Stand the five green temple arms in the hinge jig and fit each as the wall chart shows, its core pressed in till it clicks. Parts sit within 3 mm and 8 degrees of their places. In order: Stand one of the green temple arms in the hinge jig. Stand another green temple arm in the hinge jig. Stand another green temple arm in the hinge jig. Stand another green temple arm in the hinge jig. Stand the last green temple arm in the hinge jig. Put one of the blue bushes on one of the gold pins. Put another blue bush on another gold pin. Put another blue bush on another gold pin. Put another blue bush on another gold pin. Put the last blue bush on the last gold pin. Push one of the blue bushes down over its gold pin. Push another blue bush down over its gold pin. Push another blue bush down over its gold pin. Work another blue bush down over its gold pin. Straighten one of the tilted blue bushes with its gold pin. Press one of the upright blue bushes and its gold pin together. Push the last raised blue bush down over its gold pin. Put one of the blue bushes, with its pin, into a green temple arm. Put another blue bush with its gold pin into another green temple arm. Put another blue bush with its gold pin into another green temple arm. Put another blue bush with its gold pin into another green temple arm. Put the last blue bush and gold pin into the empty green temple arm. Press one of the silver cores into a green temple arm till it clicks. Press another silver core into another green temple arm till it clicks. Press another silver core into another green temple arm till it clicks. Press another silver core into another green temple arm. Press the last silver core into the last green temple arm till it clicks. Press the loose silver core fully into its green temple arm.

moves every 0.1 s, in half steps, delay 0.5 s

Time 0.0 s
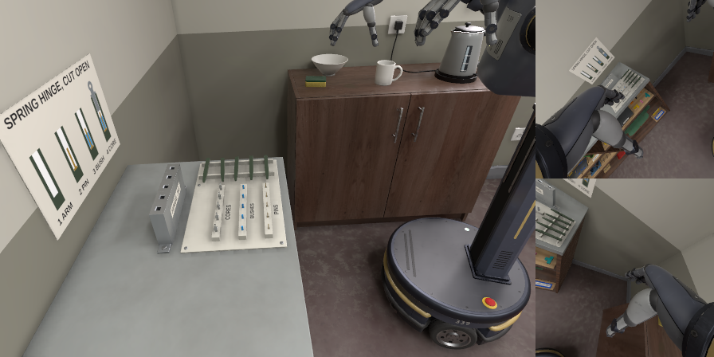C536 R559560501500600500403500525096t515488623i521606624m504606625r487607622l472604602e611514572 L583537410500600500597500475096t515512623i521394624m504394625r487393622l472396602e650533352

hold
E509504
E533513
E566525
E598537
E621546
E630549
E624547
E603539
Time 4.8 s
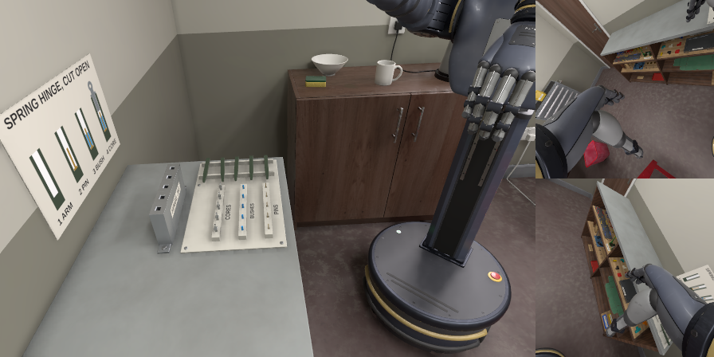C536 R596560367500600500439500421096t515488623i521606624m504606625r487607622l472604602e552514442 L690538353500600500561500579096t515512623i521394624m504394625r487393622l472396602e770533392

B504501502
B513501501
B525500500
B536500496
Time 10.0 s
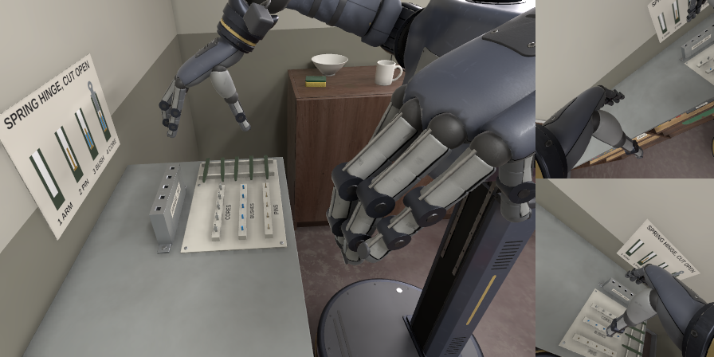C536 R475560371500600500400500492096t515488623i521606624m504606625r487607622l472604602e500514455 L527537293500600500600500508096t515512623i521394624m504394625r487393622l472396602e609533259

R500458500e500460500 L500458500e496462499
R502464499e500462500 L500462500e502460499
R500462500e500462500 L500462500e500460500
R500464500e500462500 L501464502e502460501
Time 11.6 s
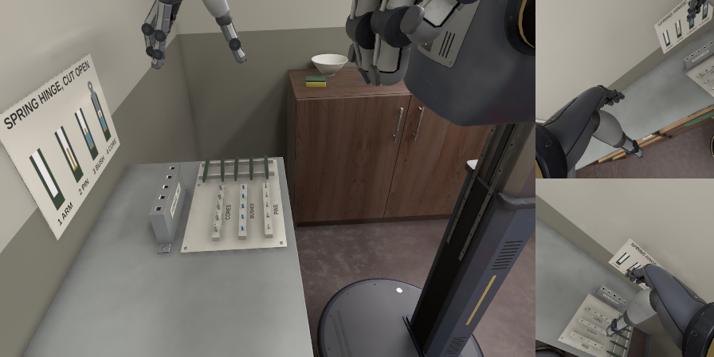C536 R475532371500600500400500492096t515488623i521606624m504606625r487607622l472604602e500487455 L528510292500600500600500508096t515512623i521394624m504394625r487393622l472396602e609506260

E413493
E384491
R500500500 E362489
E349488
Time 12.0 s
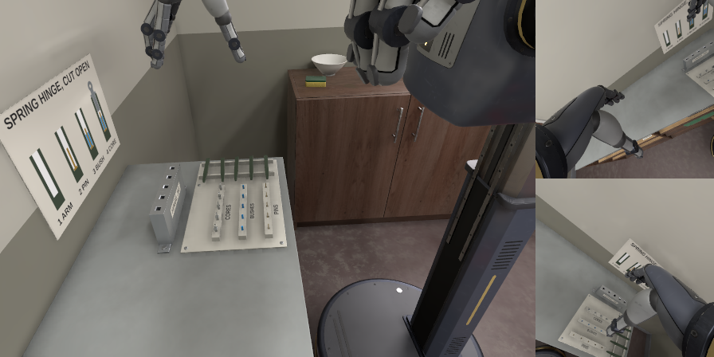C536 R475532371500600500400500492096t515488623i521606624m504606625r487607622l472604602e500487455 L528510292500600500600500508096t515512623i521394624m504394625r487393622l472396602e609506259

E347488
E356489
E374491
E400493
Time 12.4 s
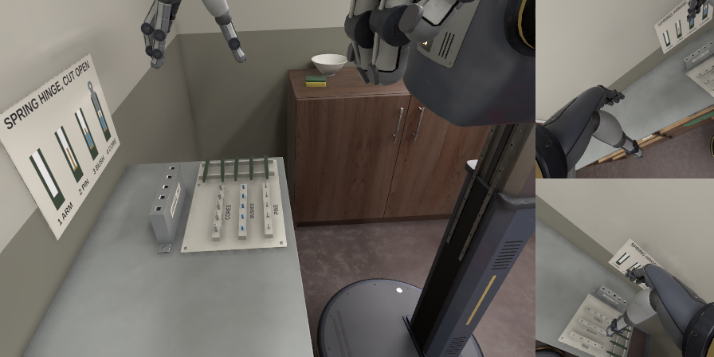C536 R475532371500600500400500492096t515488623i521606624m504606625r487607622l472604602e500487455 L527510292500600500600500508096t515512623i521394624m504394625r487393622l472396602e609506259

E433495
hold
hold
hold
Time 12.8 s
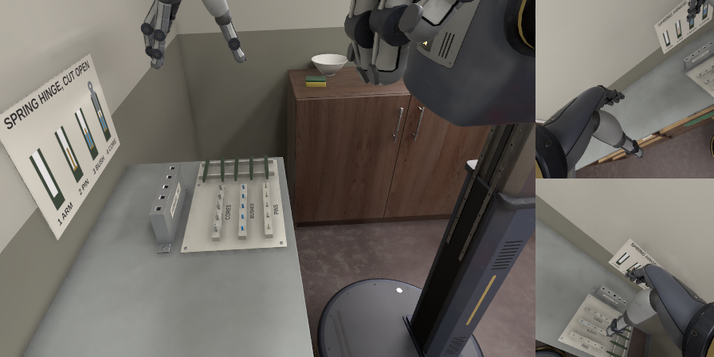C536 R475532371500600500400500492096t515488623i521606624m504606625r487607622l472604602e500487455 L527510292500600500600500508096t515512623i521394624m504394625r487393622l472396602e609506259

hold
hold
hold
hold
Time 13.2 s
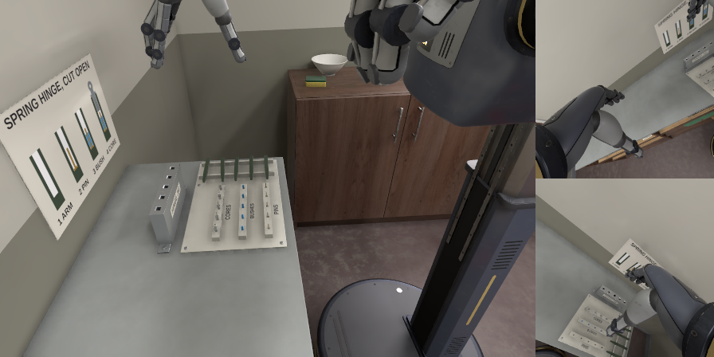C536 R475532371500600500400500492096t515488623i521606624m504606625r487607622l472604602e500487455 L528510292500600500600500508096t515512623i521394624m504394625r487393622l472396602e609506260

Rm500499500
Ri498500500m500485500r500492501l500499501
Ri496500500m500453485r500462496l502480507
Ri495500500m501446465r502438471l505448498
Rm502461454r503449450l507439471
Ri498500500m502484466r503477452l505461452
Rl502488465
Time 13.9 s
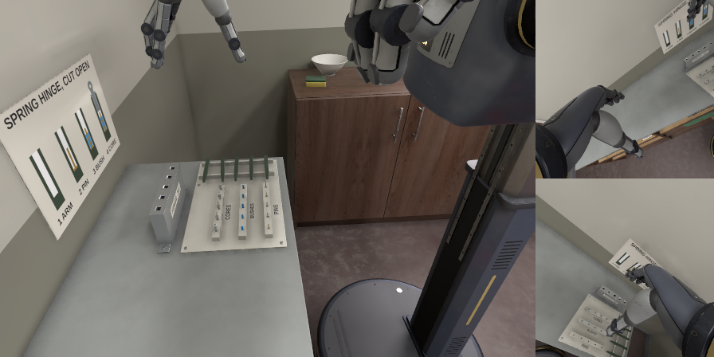C536 R475532371500600500400500492096t515488623i521606624m504602626r487605622l472604602e500487455 L528510292500600500600500508096t515512623i521394624m504394625r487393622l472396602e609506259

Rr500500492l500501484
Rr500500498l501500497
Rl501500498
R506504498496502494500
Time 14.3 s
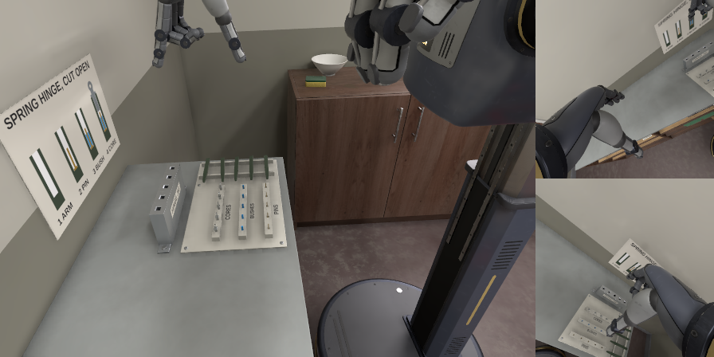C536 R475532371500600500400500492072t515488623i516604624m506545579r490540575l479538577e500487455 L528510292500600500600500508096t515512623i521394624m504394625r487393622l472396602e609506259

R514512495487504487500
R522520491481506479500
R529526488472508471500l500501499e491530523
R539526484464512462500e492536531
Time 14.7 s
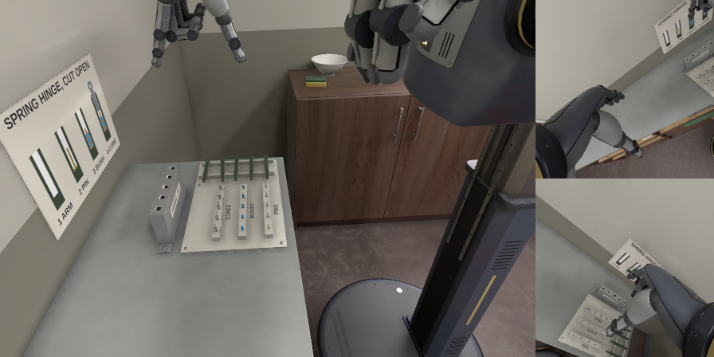C536 R475532371501600500400501492072t515488623i515606624m506543575r490540566l479538561e500487455 L528510292500600500600500508096t515512623i521394624m504394625r487393622l472396602e609506259

R549524481459516450500e492548536
R557516479455522440500e492560538
R559504479450530433500e497564550
R559490483448536423500e501574554
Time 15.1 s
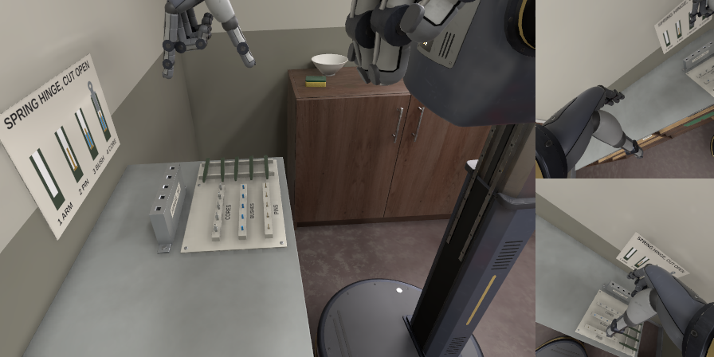C536 R480536369515598485401514495072t515488623i515606624m506543575r490540566l479538560e499492458 L527510292500600500600500508096t515512623i521394624m504394625r487393622l472396602e610506260

R554474491447540411500e507584558
R544458500446544401500e516586563
R527446511450550393500e526586569 Le494504498
R503436526453552382500e536586568
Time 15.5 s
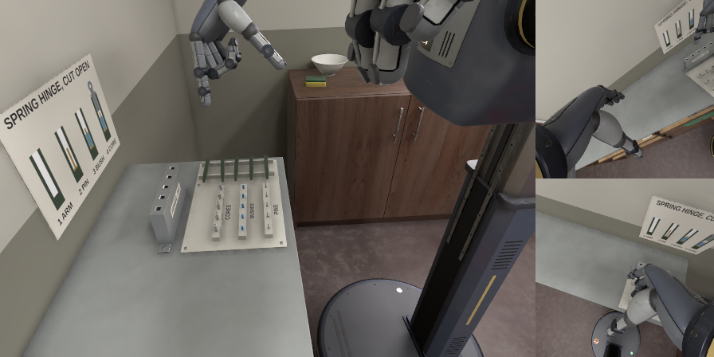C536 R493539362547572450416554499072t515488623i515606624m506543575r490540566l479539560e497503467 L527510292500600500600500508096t515512623i521394624m504394625r487393622l472396602e610506260

R482434541457550374500
R461444560459550368500 L502500502
R442454575460548362500
R427474590462544358500
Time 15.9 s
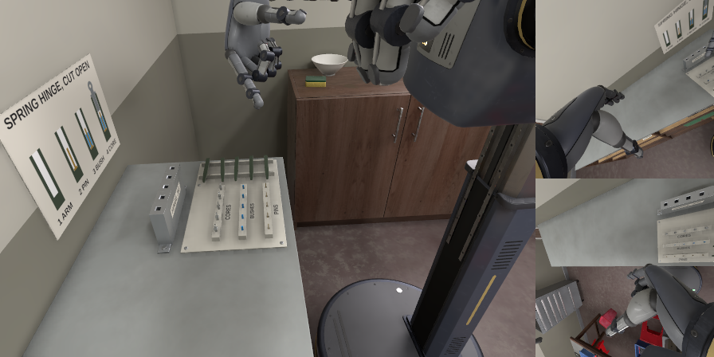C536 R503525361547496412483597486072t515488623i515606624m506543575r490540566l479539560e501522481 L527510292500600500600500508096t515512623i521394624m504394625r487393622l472396602e609507259

R419498601464540356500
R422522608464536358500
R428544610462534360500
R440564609460534362500
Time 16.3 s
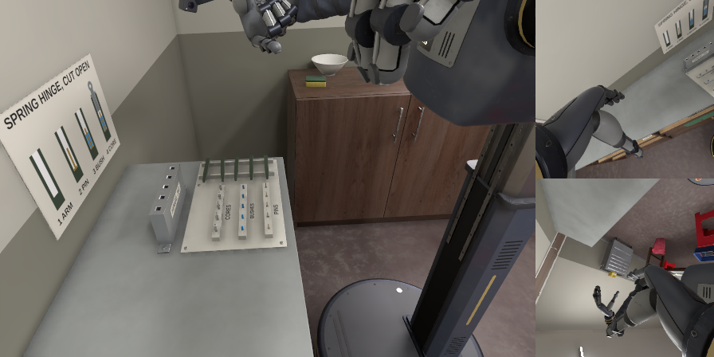C536 R493513372490453413553572455072t515488623i515606624m506543575r490540566l479539560e513538497 L528510293500600500600500508096t515512623i521394624m504394625r487393622l472396602e609506259

R456580607461534366500
R475590600461534372500
R493596591463534378500
R509598582466534386500e566468538
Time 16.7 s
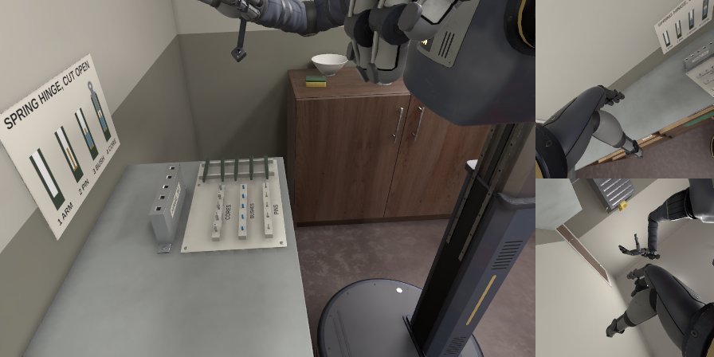C536 R473518396426482436567481428072t515488623i515606624m506543575r490540566l479539560e531546512 L528510293500600500600500508096t515512623i521394624m504394625r487393622l472396602e609506259

R524594571468536394500
R535588562473536401500
R545582554477536411500
R550572543482534421500e533462516
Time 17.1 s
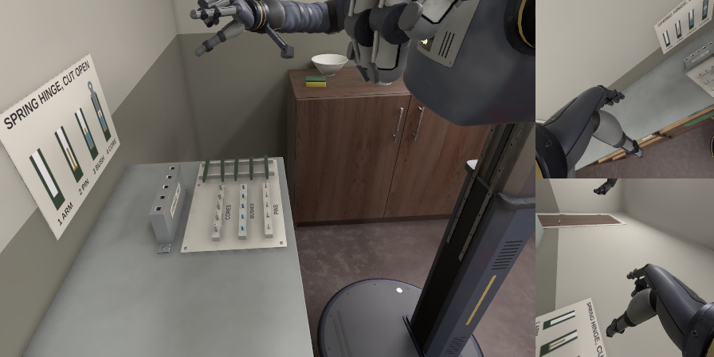C536 R467539419425545452496424435072t515488623i515606624m506543575r490540566l479539560e549545522 L528510293500600500600500508096t515512623i521394624m504394625r487393622l472396602e609506259

R552562535486532429500e525466513
R550552529491528438500e517462511
R547542523493524448500e513464509
R541534520496520458500e508470506
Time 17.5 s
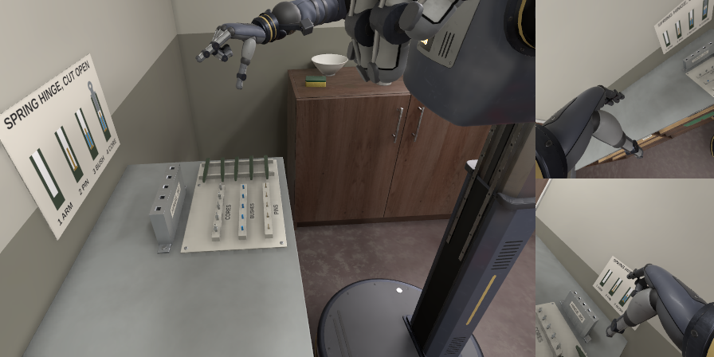C536 R476560433461580453428442462072t515488623i515606624m506543575r490540566l479539560e561535529 L528510293500600500600500508096t515512623i521394624m504394625r487393622l472396602e609506259

R533524514498516468500e506478506
R525516511499512478500e504486502
R514510505499506488500e502494500
R506504502502502494500
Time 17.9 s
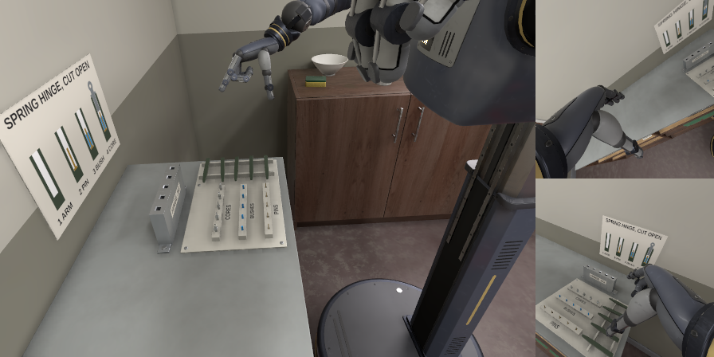C536 R489574440494587451402485487072t515488623i515606624m506543575r490540566l479539560e565527531 L528510293500600500600500508096t515512623i521394624m504394625r487393622l472396602e609506259

hold
R500500500500500500500
hold
Rt500503501i500497501 Lt500497501i500503501m500503500r500503500l500502501
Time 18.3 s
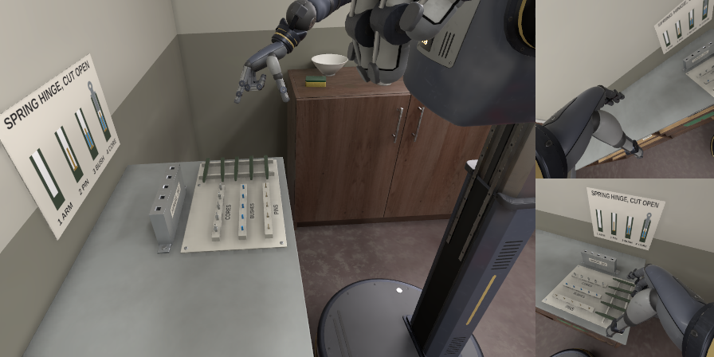C536 R494577442503586450400500494072t515488623i515606624m506543575r490540566l479539560e566524532 L528510293500600500600500508096t515512623i521394624m504394625r487393622l472396602e609506259

R500502500t500511502i500489502 L496506504502500500500t500496501i500505501m500505500r500505500l500503502
R500504500t500511501i500489501 L488514509506502500500t500495501m500505500r500505500
R500506500t500512500i500487500 L481526513510504497500t500494500i500506500m500505500r500505500
R500510500t500509500i500489500 L471538520514504497500t500494500i500505500m500505500r500505500l500503502
R500514500t500511500i500488500 L461550526518504499500t500495500i500505500m500505500r500505500l500504502
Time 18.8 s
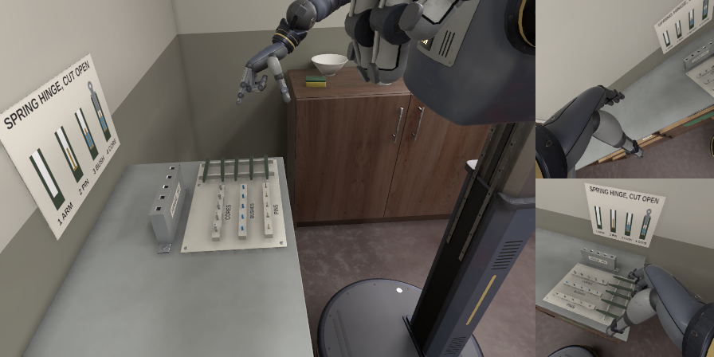C536 R494577442503587450400500495072t515488623i515605624m506543575r490540566l479539560e566524532 L528510293500600500600500508096t515512623i521394624m504394625r487393622l472396602e609506259

R500516500t500512500i500488500 L454560531520506499500t500494500i500505500m500505500r500505500
R500518500t500510500i500488500 L450566535524506499500t500494500i500505500m500505500r500505500l501502501
R500520500t500510500i500488500 L448570537526506497500t500494500i500505500m500505500r500505500l501502501
R500524500t500509500i500488500 L448572537526508497500t500494500i500505500m500505500r500505500l500503501
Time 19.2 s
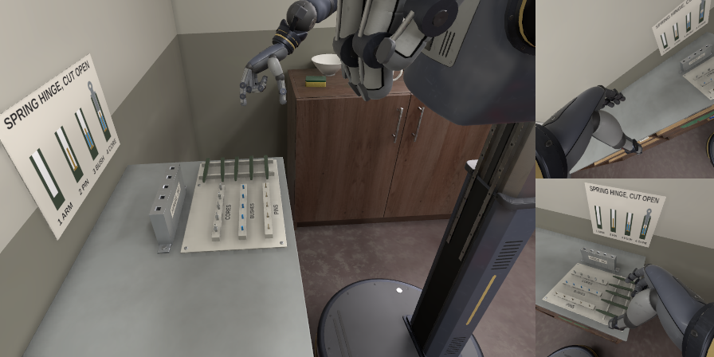C536 R494578442503587450400500494050t515502625i515590625m506543575r490540566l479539560e566525532 L524514295501600506600498506088t515505624i521402625m504401625r488400622l472399604e608506259

R500526500t500509500i500495500 L446572537526508499500t500495500i500505500m500505500r500505500l500504502
R500528500t500507500i500498500 L446572537526506499500t500495500i500505500m500505500r500505500l500502501
R500530500t500510498i501488497m500500498r500500499l500500499 L446572537524506499500t500495500i500505500m500505500r500505500l500508502
R500530500t500502500i500497500m500500499r499500500l500500499 L446572537524506499500t500496500i500505500m500505500r500505500l500505502
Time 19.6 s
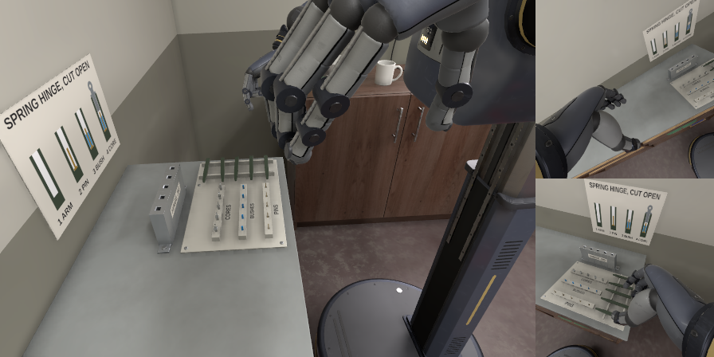C536 R494582442503587450400500495026t515517625i515572626m506543575r490540566l479539560e566528531 L513530304505597525600495500073t515496624i521410625m504408625r488408622l472403606e604507258

R500528500t501510498i501492498 L446572537526506499500t500496500i500505500m500505500r500505500l500505501
R500530500t502524492i503480492m500500498r500500497l500500498 L448572537526508499500t500496500i500505500m500505500r500505500l500505500
R500530500t500499501i499504501m500500501r501500500l500500501 L448572537524508497500t500496500i500505500m500505500r500505500l500504500
R500528500r500500501l500500501 L446572539524506497500t500496500i500505500m500505500r500505500l500503500
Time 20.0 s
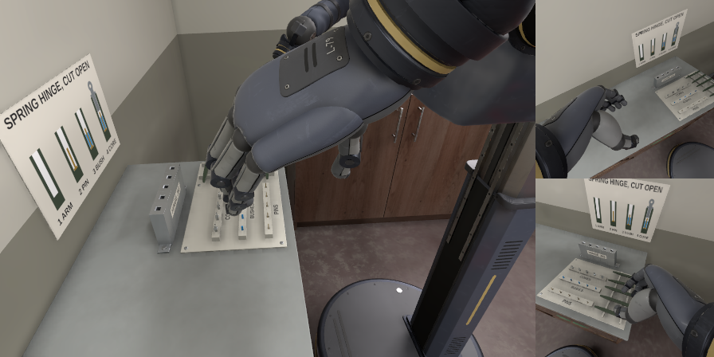C536 R494589442503587450400500494011t515527624i516564625m506543574r490540566l479539560e567533530 L501546313509590542600494493060t515490624i521416625m504414625r488414621l472409608e593512256

R500528502t499490503r500500502 L446574539526506499500t500496500i500505500m500505500r500505500l500504500
R500530500 L446574539526506499500t500496500i500505500m500505500r500505500
R500530500 L448574539524506497500t500496500i500505500m500505500r500505500l500504500
R500530500 L448574539524506497500t500496500i500505500m500505500r500505500l500504500
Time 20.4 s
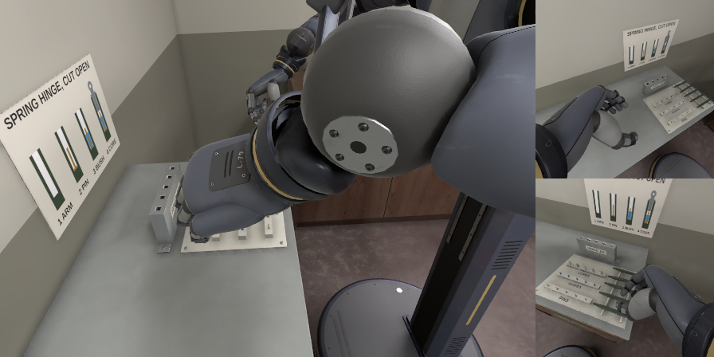C536 R494595442503587450400500494000t516540622i517553622m507543573r490540564l479539558e568538529 L490561322514580558599493486049t515485624i521423625m504421625r488421622l472416609e580522256

R500528500 L446574539526506499500t500496500i500505500m500505500r500505500l500504500e440574545
R500524500 L446572539526506499500t500496500i500505500m500505500r500505500l500504500
R500522500 L446572539524506497500t500496500i500505500m500505500r500505500l500504500
R500520500 L450572537524506497500t500496500i500505500m500505500r500505500l500504500
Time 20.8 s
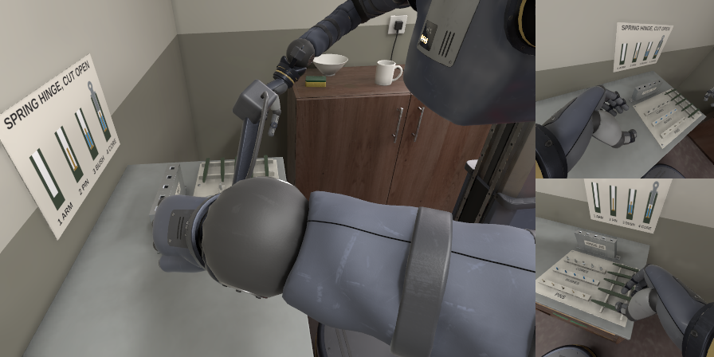C536 R494601442503587450400500494009t515530625i515564625m507543575r490540566l478539560e569543528 L479575330518568571598494480039t515481624i521428625m504426625r488426622l472420609e566537261

R500516500 L450568535522506499500t500496500i500505500m500505500r500505500l500505500
R500512500 L458558530518506499500t500496500i500505500m500505500r500505500l500505500
R500512500 L465548526516504497500t500496500i500506500m500505500r500505500l500505500
R502508502 L475534517510502497500t499495500i500506500m500505500r500505500l500506500
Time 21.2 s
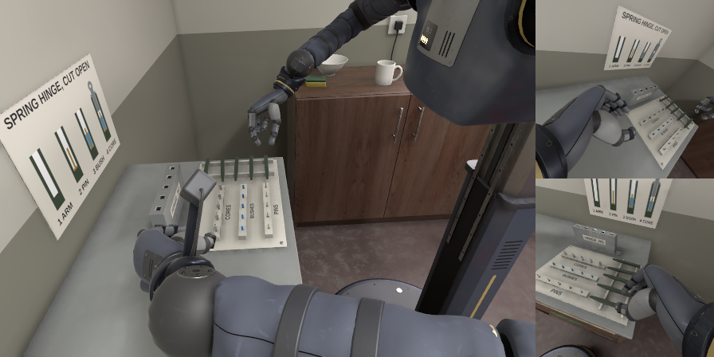C536 R494607442503587450400500494009t515530625i515564625m507543575r490540566l478539560e569547526 L467591339524553582597496474028t515476624i521435625m504433625r488433622l472425609e553554274

R502506500 L485522511506500500500t499495500i500506500m500505500r500505500l500506500
Lt500495500i500506500m500505500r500505500l501506500
L500504500500500500500t500495500m500505500r500505500l501506500
Lt500495500m500505500r500505500l500506500
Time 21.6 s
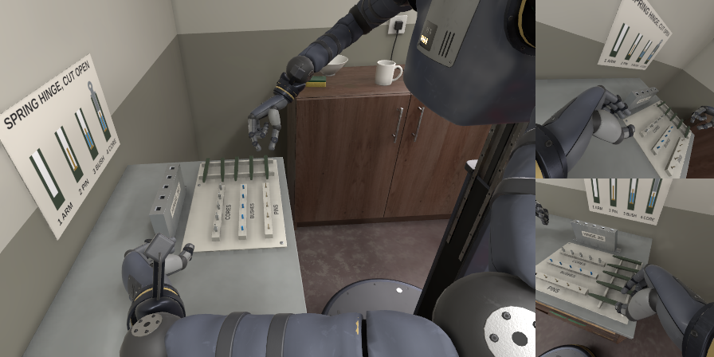C536 R494611442503587450400500494009t515530625i515564625m507543575r490540566l478539560e570549526 L457606348530537588595499468015t516471624i521442626m504440625r488440622l472432610e540565291

Lt500495500r500503500l500506500
Lt500495500l500505500
Lt500495500
Lt501489496i500506497m500503498
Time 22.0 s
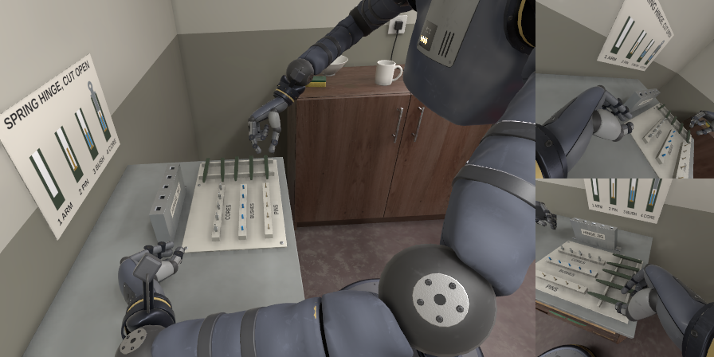C536 R494612442503587450400500494009t515530625i515564625m507543575r490540566l478539560e570550525 L455608350530534589595500468004t515466624i521448626m504446626r488445622l472439610e537567297

Lt502481492i499511495m500505497
hold
Rt500501500i500499500 Lt502488495i499508497m500503499
R500506502 Lt501498499i500503499m500501500
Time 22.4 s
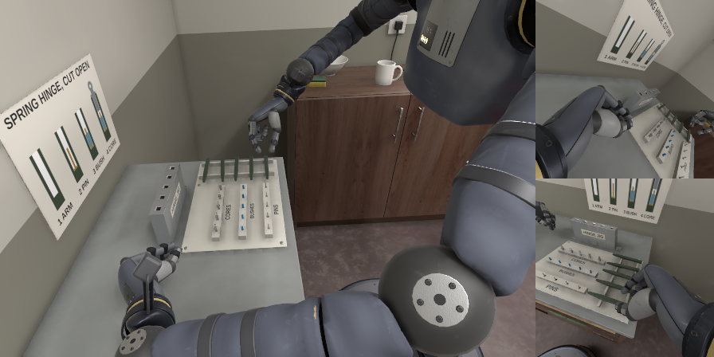C536 R494611442503587450400500495009t515530625i515564625m507543575r490540566l478539560e570550525 L455608350530534589595500468000t515461625i521449626m504450626r488449622l472446610e537567296

R502514502 Lt501500499i500502499m500500501
R504522500 Lm500500499
R502526500 Lm500500499
R502524500
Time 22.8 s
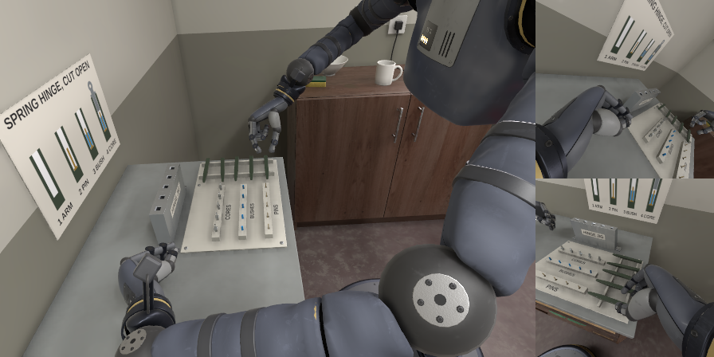C536 R494611442503587450400500495009t515530625i515564626m507543575r490540566l478539560e570550525 L455608349530534589595500468000t514456623i521449626m504451625r488449622l472447610e537567296

R502520500
R500516500
R500508500
R500502500
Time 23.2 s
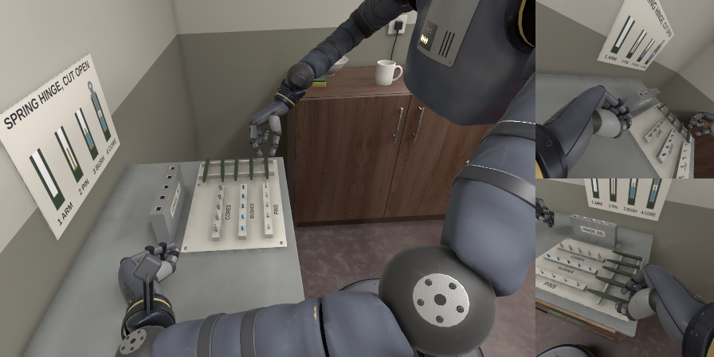C536 R495616442503587450400500494008t515531625i515563626m507543575r490540566l478539560e571552524 L455608349530534589595500468000t515459623i521449625m504450624r488449622l472447610e537567296

hold
Rt500506500i501495500
R500500500
Rt500506500i501494500
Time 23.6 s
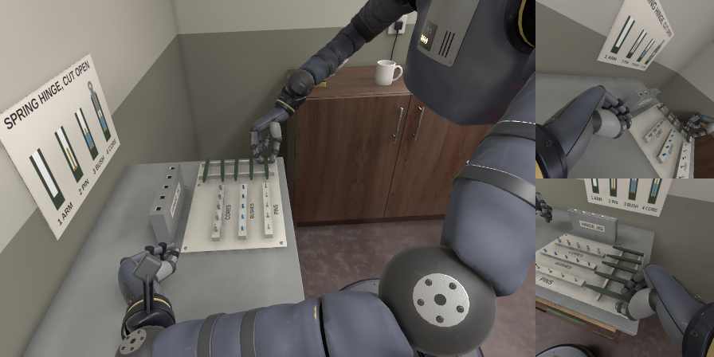C536 R495619442503587450400500494008t515531625i515563626m507543575r490540566l478539560e572554523 L455608349530534589595500468000t515459623i521449625m504450624r488449622l472447610e537567296

Rt500506500i500495500
Rt500503499i500497499
Rt500505498i500495498m500500497r500500498l501500498
Rr500500497
Rt500508498i501493498m500500497r500500497l501500497 Li500503499
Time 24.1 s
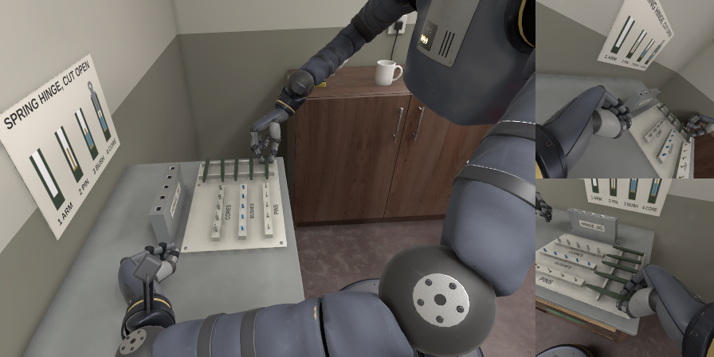C536 R495619442503587450400500495000t515536625i516559626m507543574r490540566l478539560e572554523 L455608349530534589595500468000t515459623i521449625m504450624r488449622l472447610e537567296

Rm500500497r500500497
Lt501497500i499503499
Rt501507498m500500498r500501498l500501499
R500498500
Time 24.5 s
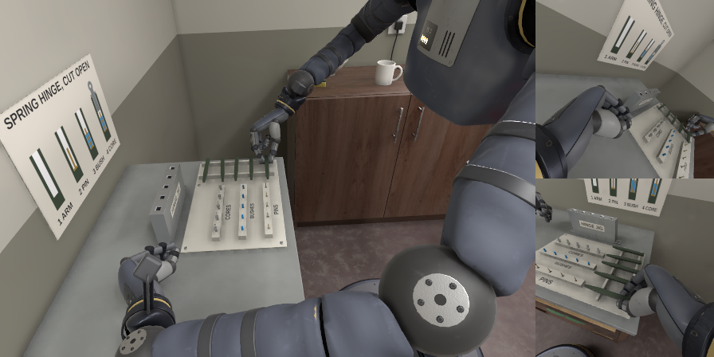C536 R495619442503587450400500495000t515536625i516558626m507544572r490540564l479539558e572554523 L455608349530534589595500468000t515459623i521449625m504450624r488449622l472447610e537567296

R500492500
R498484498500500502500
R495472490504496506500 Lt501497499
R489460481509490510500 Li500503499
R478454467517482519500
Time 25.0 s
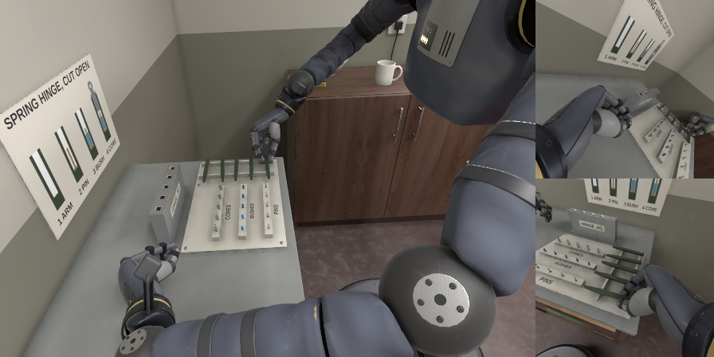C536 R495619442503587450400500494000t515537625i516558626m507544569r490541561l479540555e572554523 L455608349530534589595500468000t515459624i521449625m504450624r488449622l472447610e537567296

R471454454524476527500
R467454444528472531500
R465454438530468532500 Lm500501500
R464454436530466534500
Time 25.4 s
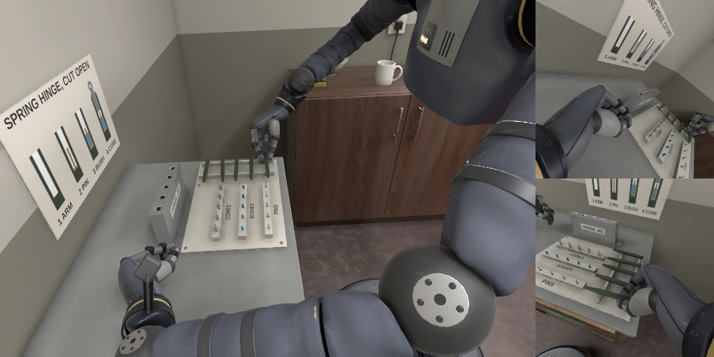C536 R494615441501588452400497492000t515537625i516558626m507544569r490541561l479540555e570553524 L455608349530534589595500468000t515459624i521449625m504450624r488449622l472447610e537567296

R465454438530466536500
R465454438532468536500
R465456438532468536500
R463456438530466534500
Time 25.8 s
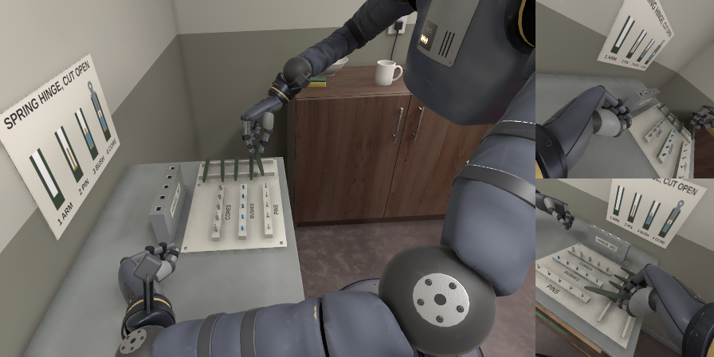C536 R487605431490594468406481471000t515537625i516558626m507544569r490541561l479540555e561561518 L455608349530534589595500468000t515458624i521449626m504450624r488449622l472447610e537567296

R463458440530466534500e428494460
R465458440532468534500
R465458440530466536500
R465460440530466534500
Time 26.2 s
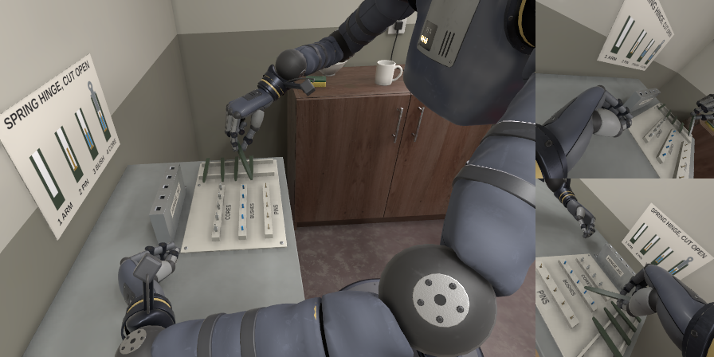C536 R478595418470594487424468443000t515537625i516558626m507544569r490541561l479540555e547566508 L455608349530534589595500468000t515458624i521449625m504451625r488449622l472447610e537567296

R463464440530468534500
R459470438528470533500
R455480438528470531500
R450492437526472529500
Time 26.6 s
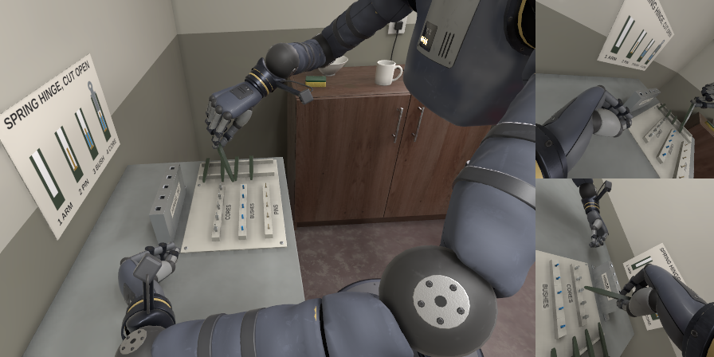C536 R469585405448585498451468419000t515537625i516558626m507544569r490541561l479540555e531565499 L455608349530534589595500468000t515458624i521449625m504451625r488449622l472447610e537567296

R450500435522474527500
R453504441519478523500
R459506450517482519500
R474508467511488513500
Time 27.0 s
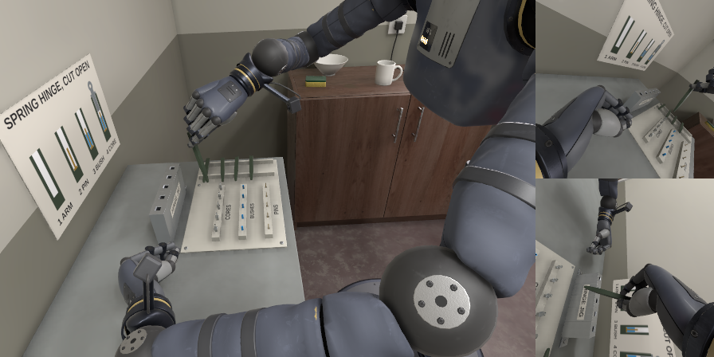C536 R458577389426567501483482403000t515537625i516558626m507544569r490541561l479540555e519560489 L455608349530534589595500468000t515458624i521449625m504451625r488449622l472447610e537567296

R485508483506492508500
R494508494
R500504498
R502504500
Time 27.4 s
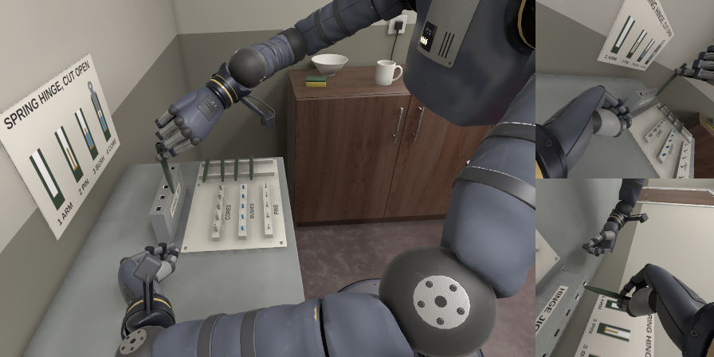C536 R448577377416554497500495400000t515537625i516558626m507544569r490541561l479540555e510555478 L455608349530534589595500468000t515458624i521449625m504451625r488449622l472447610e537567296

hold
hold
Li500502499
R500502500 Lt500498499
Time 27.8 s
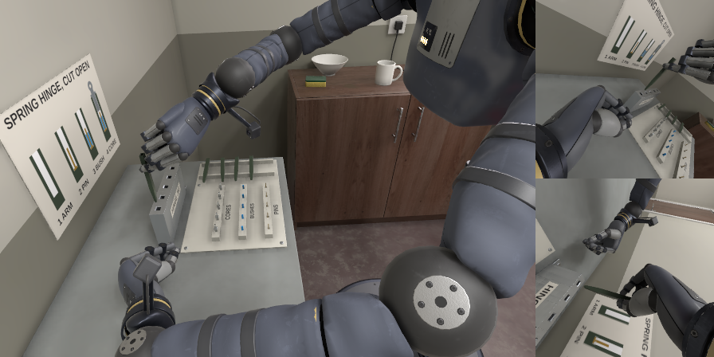C536 R445578374414550495505500400000t515537625i516558626m507544569r490541561l479540555e509555475 L455608349530534589595500468000t515458624i521449625m504451625r488449622l472447610e537567296

R500508500498500500500
R500518500496500500500
R500526500496500500500
R500536502
R500546500 Lt501497499i500503499
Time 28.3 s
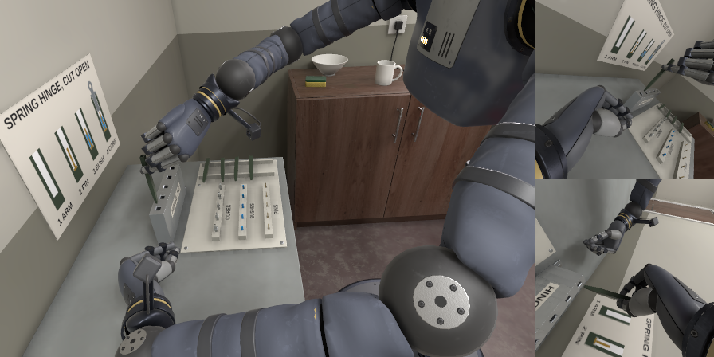C536 R445579374414550495505499400000t515537625i516558626m507544569r490541561l479540555e509555475 L455608349530534589595500468000t514459624i521449625m504451625r488449622l472447610e537567296

R500554500
R500558500
R502552500
R502544500 Li499503499
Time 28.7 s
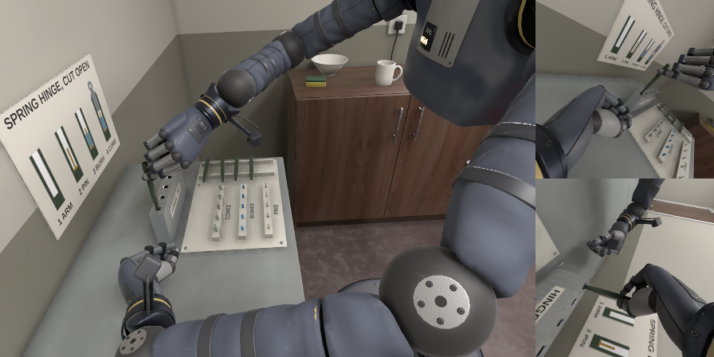C536 R445584374414550494505497400000t515537625i516558626m507544569r490541561l479540555e511559475 L455608349530534589595500468000t514459624i521449625m504451625r488449622l472447610e537567296

R502530500
R500518500
hold
hold
